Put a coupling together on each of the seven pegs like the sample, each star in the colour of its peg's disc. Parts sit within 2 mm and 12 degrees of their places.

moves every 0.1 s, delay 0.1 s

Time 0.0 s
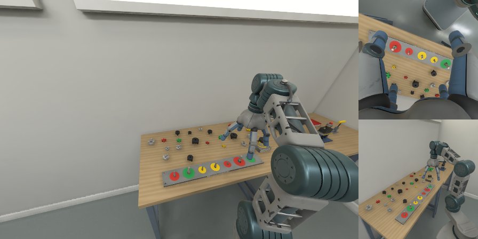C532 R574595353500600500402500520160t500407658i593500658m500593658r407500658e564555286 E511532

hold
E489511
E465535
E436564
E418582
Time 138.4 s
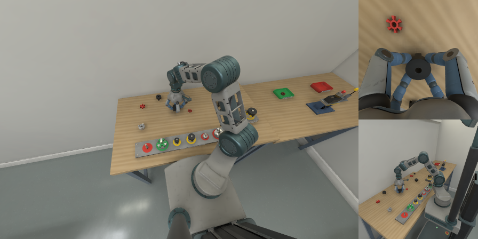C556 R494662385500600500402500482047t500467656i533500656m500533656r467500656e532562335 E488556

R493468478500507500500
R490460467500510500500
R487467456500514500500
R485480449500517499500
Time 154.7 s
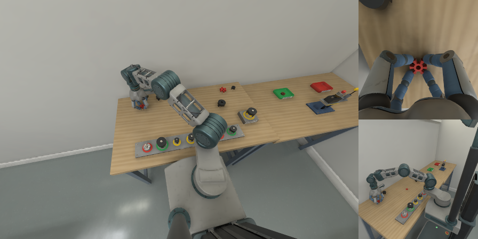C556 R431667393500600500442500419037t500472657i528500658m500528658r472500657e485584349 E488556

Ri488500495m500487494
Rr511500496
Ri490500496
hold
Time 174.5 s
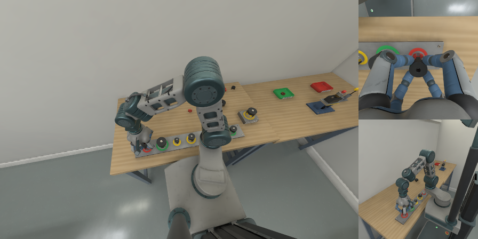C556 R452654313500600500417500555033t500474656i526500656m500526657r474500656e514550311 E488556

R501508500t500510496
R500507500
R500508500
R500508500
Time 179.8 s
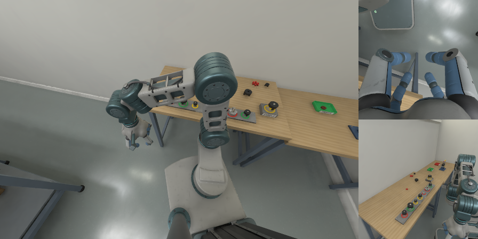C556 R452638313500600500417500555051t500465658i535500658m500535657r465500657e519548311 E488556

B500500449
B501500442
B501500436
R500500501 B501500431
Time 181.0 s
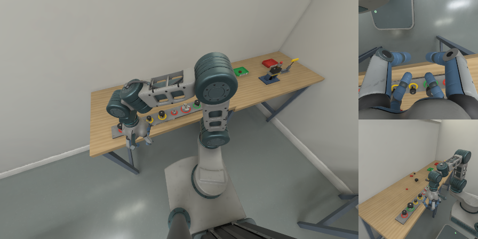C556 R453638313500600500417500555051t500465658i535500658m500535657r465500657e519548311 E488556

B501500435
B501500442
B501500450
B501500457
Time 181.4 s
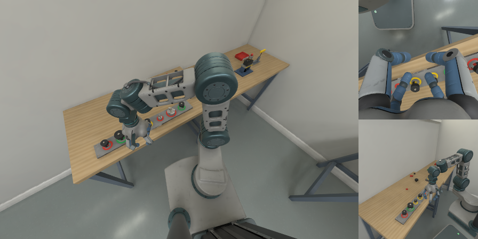C556 R453638313500600500417500555051t500465658i535500658m500535657r465500657e519548311 E488556

B501500465
B500500474
B500500484
R499500499 B500500493
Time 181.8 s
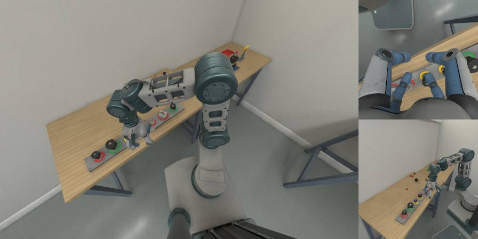C556 R453638313500600500417500555051t500465658i535500658m500535657r465500657e520548311 E488556

R499500499 B505500505
B515500519
B527501535
B537502549
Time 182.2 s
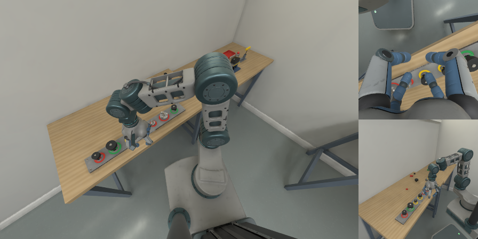C556 R452638313500600500417500556051t500465658i535500658m500535657r465500657e521548310 E488556

R499500500 B546503559
B552503564
B556503567
B556504569
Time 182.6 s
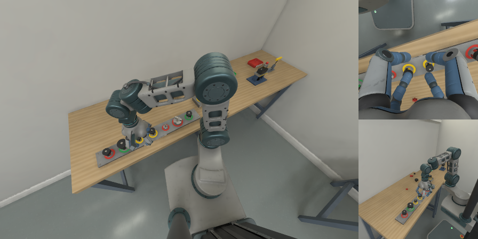C556 R452638312500600500417500555051t500465658i535500658m500535657r465500657e522548309 E488556

B554504568
B549503560
B542502549
B533502539
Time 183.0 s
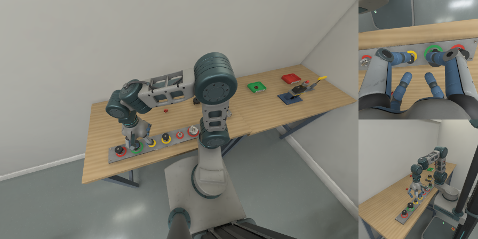C556 R452638312500600500417500555051t500465658i535500658m500535657r465500657e522548309 E488556

B522501526
B510501510
R502500500
hold
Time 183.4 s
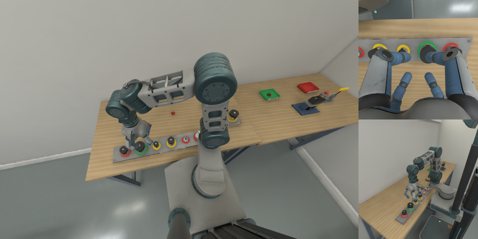C556 R452638312500600500417500556051t500465658i535500658m500535657r465500657e520548311 E488556

R500500500
hold
hold
R504500504t500496500i503500500m500503501r496500501 B500500500
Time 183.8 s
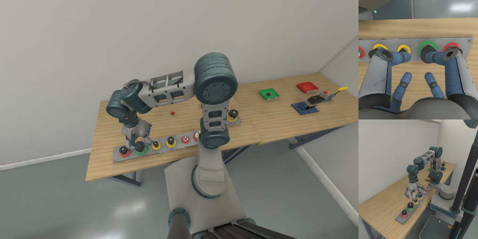C556 R452638313500600500417500555051t500465658i535500658m500535657r465500657e520548311 E488556

R509500510500499500500t500492500i507500500m500507501r492500501
R518500520500498500500r493500500
R525500529500497500500m500505500
R533499538500497500500
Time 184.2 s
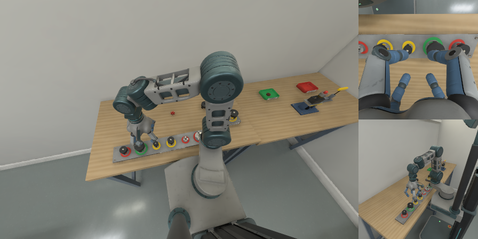C556 R458638319500600500416500554064t500458658i541500658m500541658r459500658e524548312 E488556

R538500545500496500500r499500500
R541500547500496500500
R542500548500496500500
R542500548501496499500
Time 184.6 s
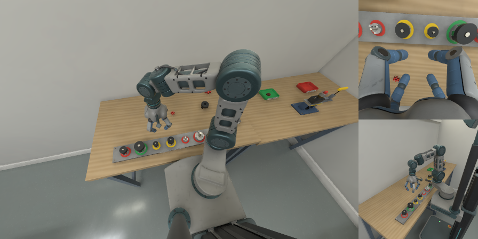C556 R474638338499600499413500549066t500457658i542500658m500543658r458500658e535547313 E488556

R541500548501495499500
R541500547501495499500
R541500548500496500500
R541500548500496500500
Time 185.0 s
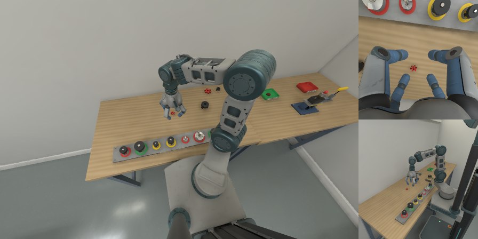C556 R492638358500600499409500542066t500457658i542500658m500543658r458500658e542547314 E488556

R541500548501496500500
R541500548501496499500
R542500548501496499500
R541500548501495500500
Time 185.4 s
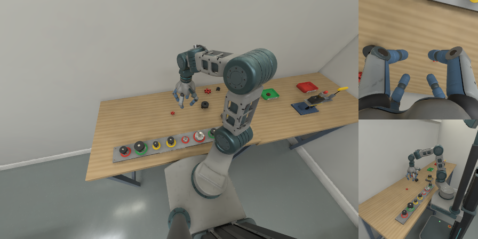C556 R507638376500600499407500538066t500457658i542500658m500543658r458500658e545549320 E488556

R541500548501495500500
R541500548501496499500
R540500548501496499500e508516531
R540500548501496500500
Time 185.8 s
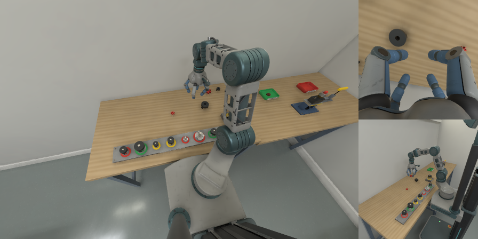C556 R528638399500600499405500530066t500457658i542500658m500543658r458500658e547553331 E488556

R541502548501496500500
R540510548501496500500
R537519547501495499500
R533528542501496499500
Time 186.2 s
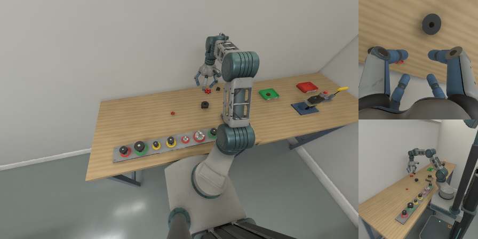C556 R546641419499600499403500524066t500457658i542500658m500543658r458500658e552562347 E488556

R527533535501497500500
R518528524501498500500
R510518515
R503508507
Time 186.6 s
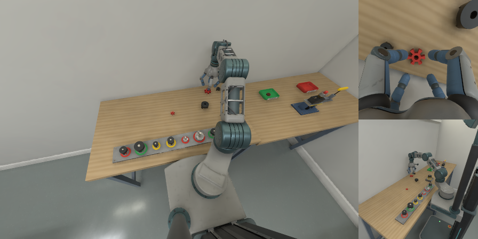C556 R556652432499600499402500520066t500457658i542500658m500543658r458500658e555576361 E488556

hold
hold
hold
hold
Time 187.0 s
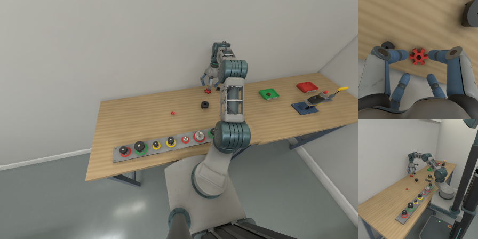C556 R557654433500600500402500520066t500457658i542500658m500543658r458500658e555578362 E488556

hold
R500508500
R499516499
R499521498
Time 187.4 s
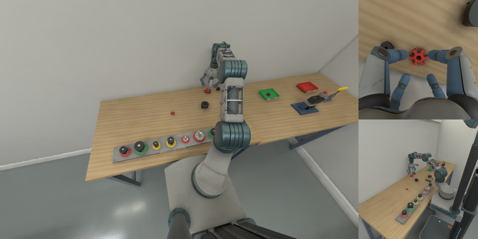C556 R557656433500600500402500520066t500457658i542500658m500543658r458500658e555578362 E488556

R500522499
R501519500
R500515500t500506500i494500500m500495500r505500500
R500511500
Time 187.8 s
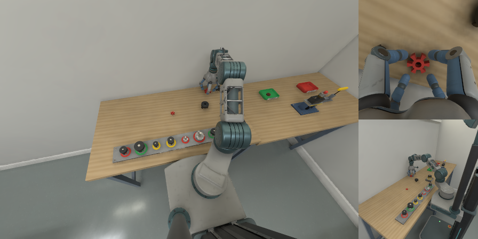C556 R557664433500600500402500520066t500457658i542500658m500543658r458500658e555580363 E488556

R500507500t500506500i494500500m500495500r505500500
R500504500t500502499i497500499m500497499r503500499
Rt500506498i491500497m500491497r509500497
Rt500510497i485500495m500485495r515500495
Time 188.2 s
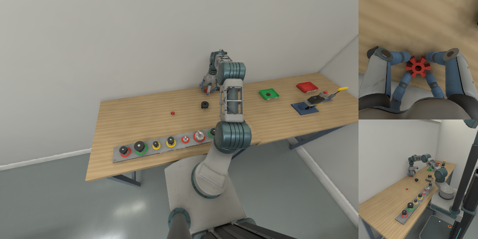C556 R557667433500600500402500520054t500464657i536500657m500537657r463500657e555581364 E488556

Rt500511496i483500494m500483494r517500494
Rt500510497m500484495r516500495
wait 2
R500496500
R500492499
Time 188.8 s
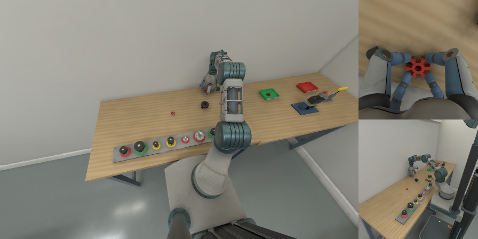C556 R557667433500600500402500520049t500466657i534500657m500534657r466500657e555581364 E488556

R499485494
R497479487501501500500
R493468475501503500500e503471474
R490461463500504500500e503464463
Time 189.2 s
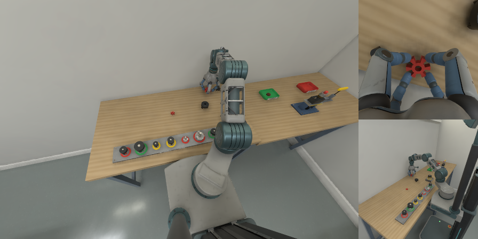C556 R556661430500600500402500521049t500466657i534500657m500534657r466500657e555576360 E488556

R487467450499505500500e503462455
R485479442499506500500
R484490439499507500500
R484497437499507500500
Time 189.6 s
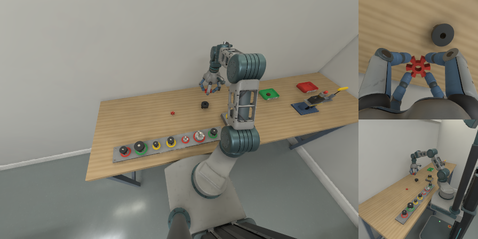C556 R551649411500600501404500528049t500466657i534500657m500534657r466500657e556560342 E488556

R483500437499507500500
R483500437499507501500
R483500437498507501500
R484500437498507500500
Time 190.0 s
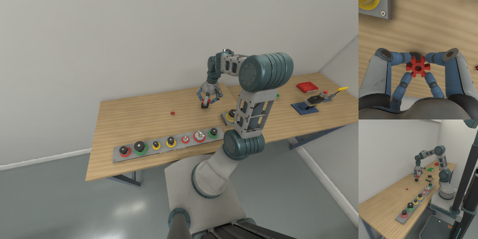C556 R544648384500600502407500538049t500466657i534500657m500534657r466500657e558550320 E488556

R483500438499506500500
R483500437499506501500
R484500438499507501500
R484500440498507500500
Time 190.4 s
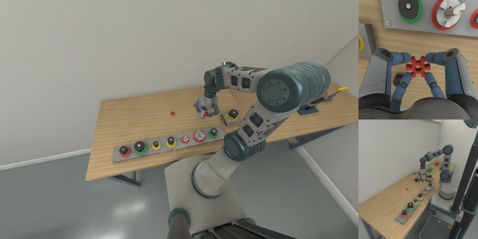C556 R538648361501600502411500546049t500466657i534500657m500534657r466500657e562546300 E488556

R486500446498506500500e523501475
R488501455498505500500e518499482
R492504469499503501500e508499489
R494507480499502501500e501500494
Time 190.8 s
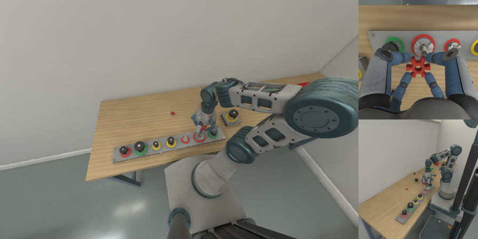C556 R532648337501600501416500554049t500466657i534500657m500534657r466500657e572547287 E488556

R496505492
hold
hold
hold
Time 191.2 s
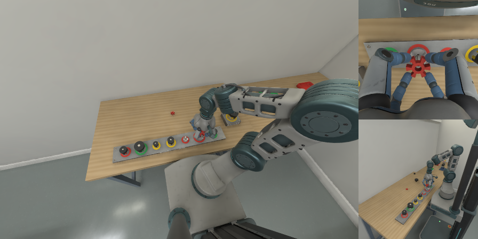C556 R530650330500600501417500556049t500466657i534500657m500534657r466500657e572546286 E488556

R499503500
R499506500
R500510500e492500503
R500513500e490500503
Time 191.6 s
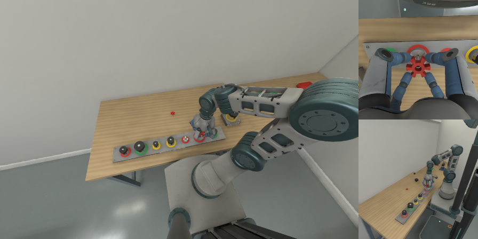C556 R530651330500600500417500556049t500466657i534500657m500534657r466500657e571546287 E488556

R500512499e491501503
R500510500e493501503
R500509500
R500509500
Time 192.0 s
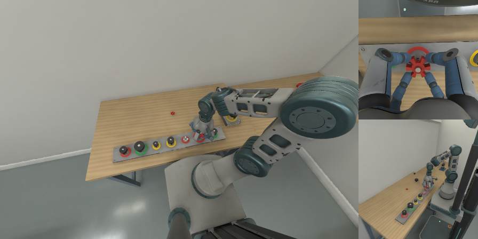C556 R530656330500600500417500556049t500466657i534500657m500534657r466500657e568546288 E488556

R500509501
R500508500
hold
hold
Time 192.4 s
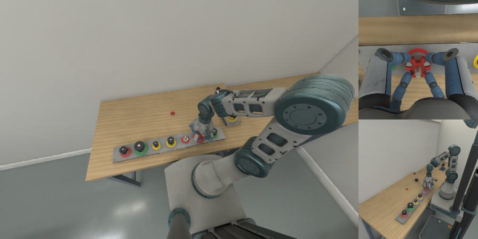C556 R530660330500600500417500556049t500466657i533500657m500534657r466500657e566547290 E488556

hold
R500501500t500505499i492500498m500492498r508500498
R500500500t500499500i501500500m500499500r501500500
Rt500498500i502500500m500502500r498500500
R500500500t500496500i504500500m500504500r496500500
Rt500494500i506500500m500506500r494500500
R500497500i506500500m500506500r494500500
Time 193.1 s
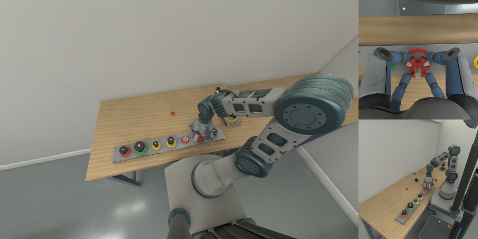C556 R530660330500600500417500556056t500463657i537500657m500538657r462500657e566547290 E488556

R501490502m500504500r496500500
R501482504500498500500t500498500i503500500
R503475512500494500500
R505471522500490500500
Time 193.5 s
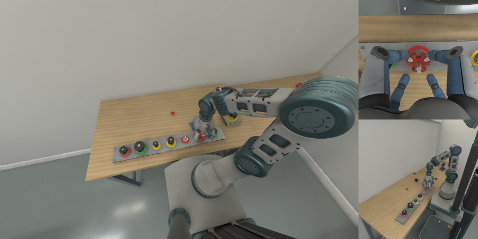C556 R530654331500600500416500554065t500458657i542500657m500542657r457500657e568546288 E488556

R509480535500486500500
R511491545500481499500
R513498553500478499500
R514500556500476500500
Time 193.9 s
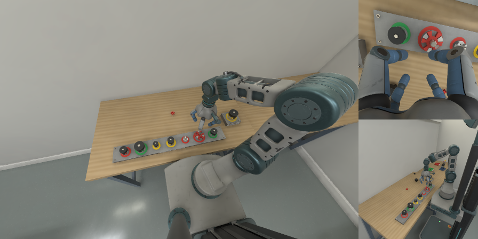C556 R534647347500600500406500533066t500457657i543500657m500542657r457500657e567546291 E488556

R514501557500475500500
R514501557501475499500
R514501557501476499500
R513502555501476500500
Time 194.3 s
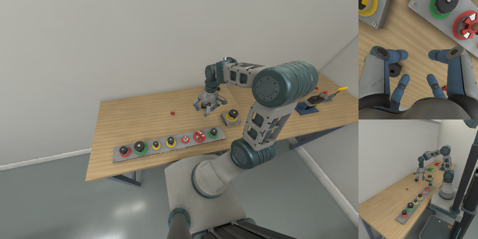C556 R540647371500600499400500497066t500457657i543500657m500542657r457500657e562549308 E488556

R512508549501479500500e496517537
R510514540501483500500e498518532
R507515528502488500500
R503514518502492500500
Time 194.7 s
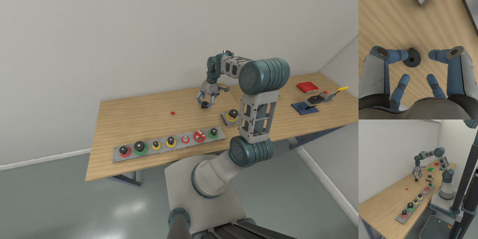C556 R545650390500600499405499469066t500457657i543500657m500542657r457500657e560556325 E488556

R501509508
hold
hold
hold
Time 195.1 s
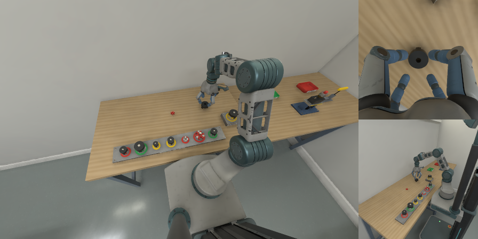C556 R546653393500600500406500465066t500457657i543500657m500542657r457500657e559558329 E488556

R500506500
R500513500
R500517500
R500517500500499500500
